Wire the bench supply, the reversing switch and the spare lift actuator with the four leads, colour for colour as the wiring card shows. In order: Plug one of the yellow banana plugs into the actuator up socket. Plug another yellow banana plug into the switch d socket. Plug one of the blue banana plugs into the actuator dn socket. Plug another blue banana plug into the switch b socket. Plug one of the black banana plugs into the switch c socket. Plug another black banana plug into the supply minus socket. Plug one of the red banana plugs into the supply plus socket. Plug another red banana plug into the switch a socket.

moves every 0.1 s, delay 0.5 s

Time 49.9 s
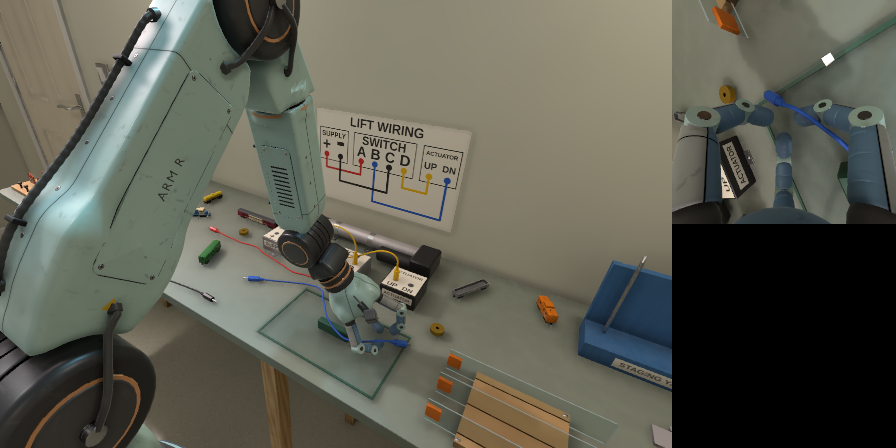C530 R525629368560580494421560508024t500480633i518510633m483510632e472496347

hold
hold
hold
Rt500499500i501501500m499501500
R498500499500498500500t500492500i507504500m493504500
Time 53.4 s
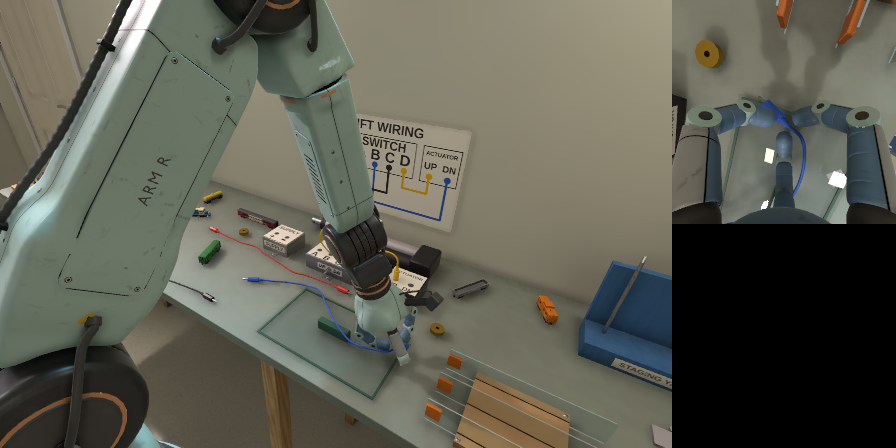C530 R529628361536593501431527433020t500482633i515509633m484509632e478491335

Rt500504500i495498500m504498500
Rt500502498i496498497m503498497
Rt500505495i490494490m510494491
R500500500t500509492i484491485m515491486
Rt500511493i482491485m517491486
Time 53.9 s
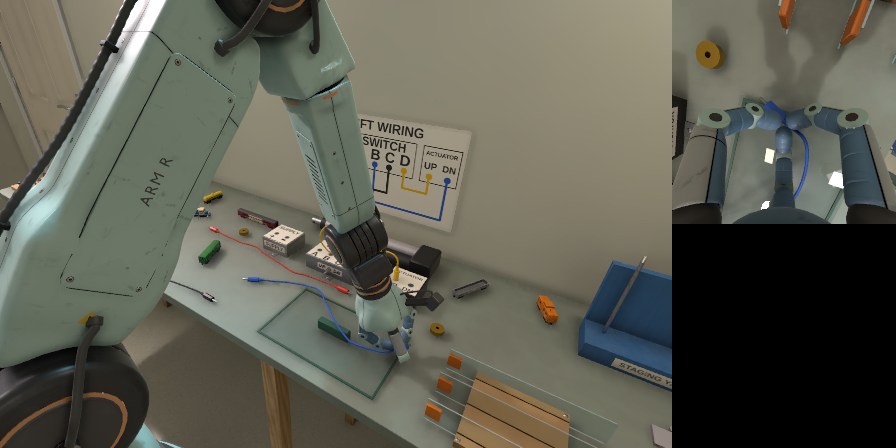C530 R529628361536593501431527433006t500489633i510505633m490506633e478491335

R500497500t500510494
R500494500
R500490500i482491484m518491485
R500485500
R500480500
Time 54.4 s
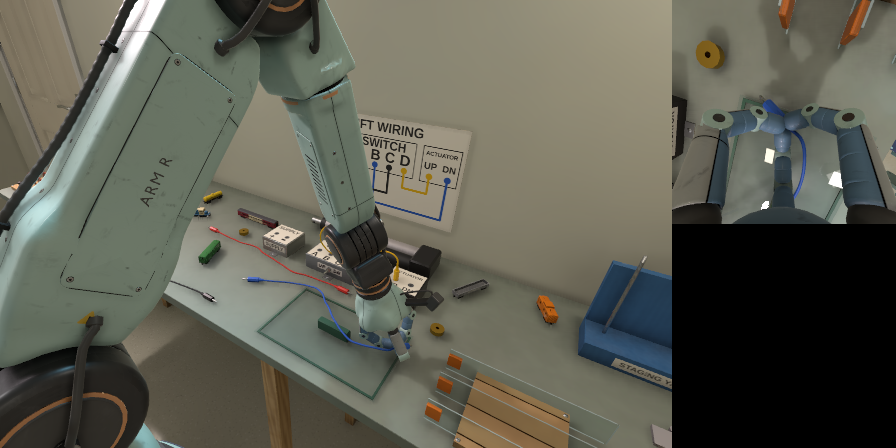C530 R529628361536593501431527433001t500493629i509503632m491504632e478491335

R500477500
R500479500
R500483500
R500491500
hold
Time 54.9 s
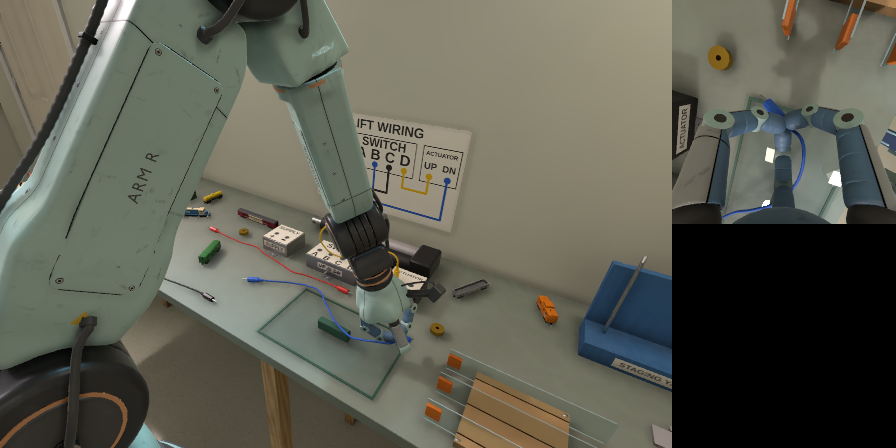C530 R529622361536593501431527433001t500494630i508504633m491504633e474487331

hold
hold
R502495502501503502500
R503490505502506505500
R505487508503510508500
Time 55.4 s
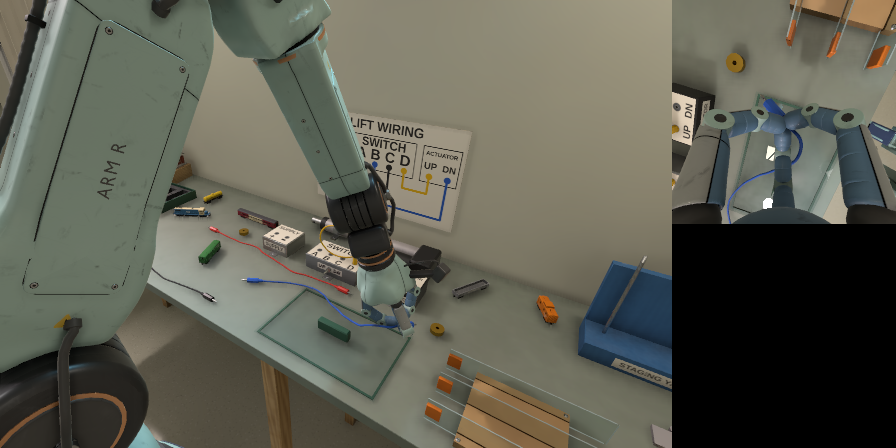C530 R529614361536593501431527433001t500494630i509504633m491504633e470484327

R507487510505515512500
R509487513507520517500
R510488516508523520500
R511489517509524521500
R511491517510525521500
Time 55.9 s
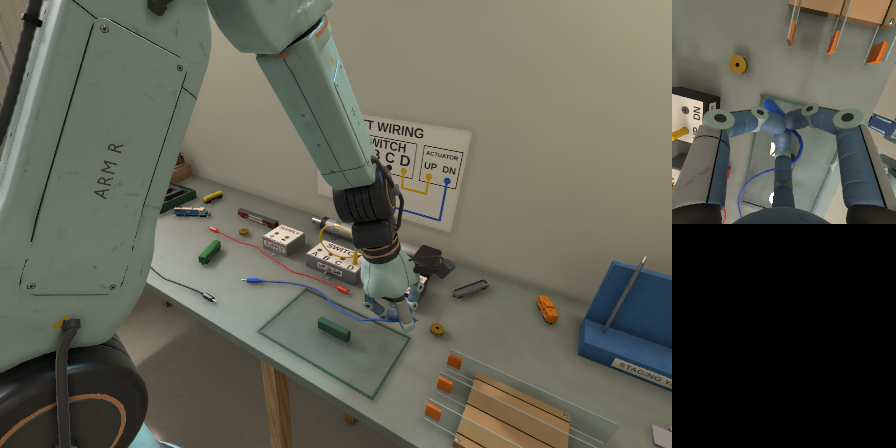C530 R530611363530596500423524440001t500494630i509504633m491504633e470483326

R511494516510526521500
R511496516509526521500
R511497516509525521500
R511498515509525521500
R511500515509525521500
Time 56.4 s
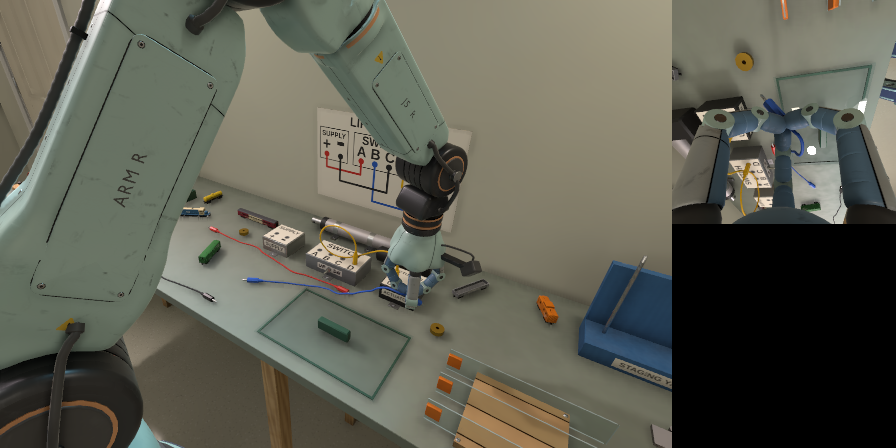C530 R534605371495600508402497480001t500494630i509504633m491504633e480488327

R510501516509526521500
R509503518510526521500
R509505519510525521500
R508508519509525521500
R505512521509524520500
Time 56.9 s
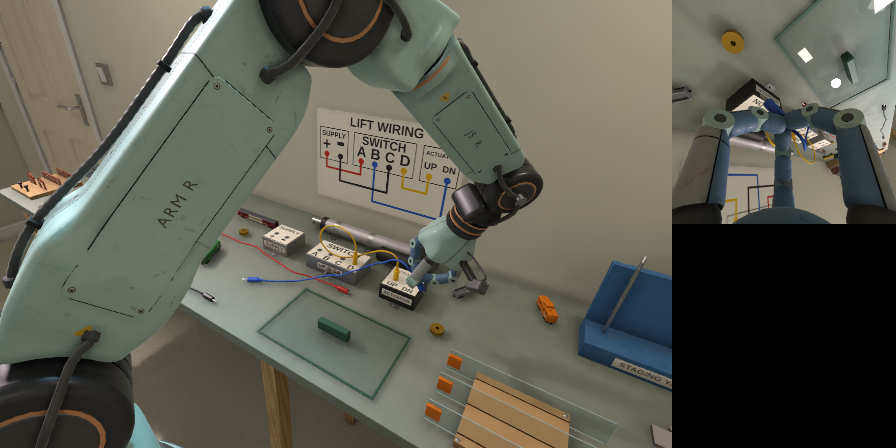C530 R539603381466588533412458522001t500494630i509503633m491504633e495498328

R502517521506516513500
R499519519503508506500
R498512512501503502500
hold
R499500500
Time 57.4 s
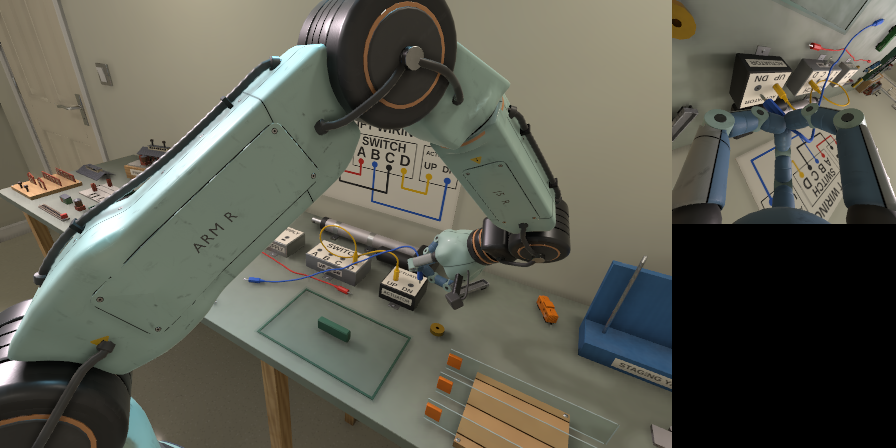C530 R542606392458565563453424546001t500494630i509503633m491504633e506509328

hold
hold
R500502501498500500500
R500503502495500501500
R500504503494500501500
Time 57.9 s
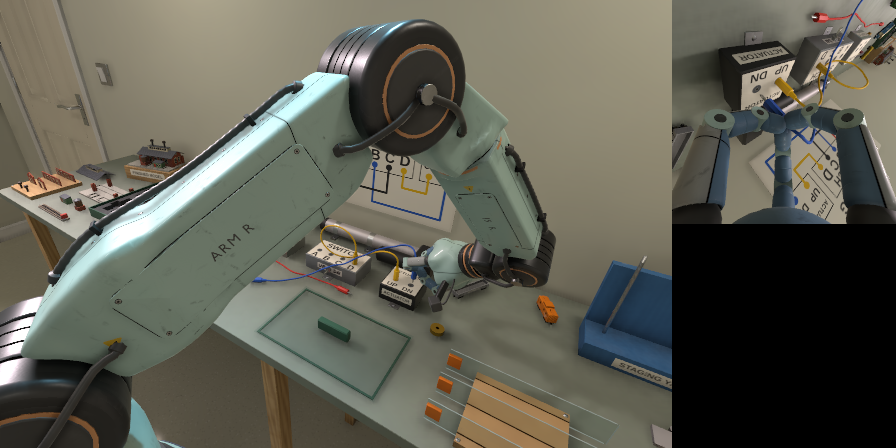C530 R542611398459561568461421547001t500494630i509503633m491504633e508513331

R500504503495500501500
R500503503497500500500
R499503503
R500503503
R500503503
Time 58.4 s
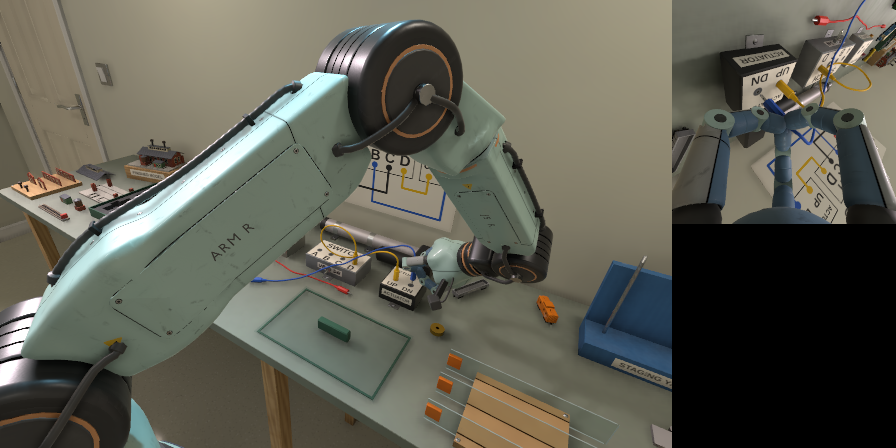C530 R542612398458563565462423551001t500494630i509503633m491504633e508513332

R500502503
R500502502
R500502501
R500502500
R500502499
